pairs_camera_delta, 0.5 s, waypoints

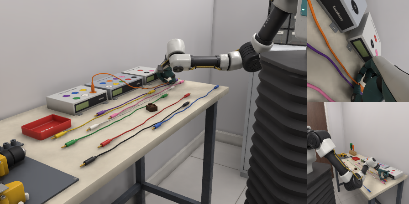R 70 -89 1427, 33 72 62, -74 -21 64, 2, tips 16 30 106, 20 50 107, 6 43 74, -10 40 66, -21 39 59. Base. Camera 390, -1 -94 -33

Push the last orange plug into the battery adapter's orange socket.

position x=+0 y=+2 z=+0 rotation rx=+0.2 ry=-0.1 rz=-0.2 grip=-2 thumb thumb_x=+2 thumb_y=+7 thumb_z=-1 index index_x=+1 index_y=-3 index_z=-2 middle middle_x=+0 middle_y=+0 middle_z=-5 ring ring_x=+0 ring_y=+0 ring_z=-5 little little_x=+1 little_y=+0 little_z=-4 | base forward=+0 left=+0 turn_left=+0.0
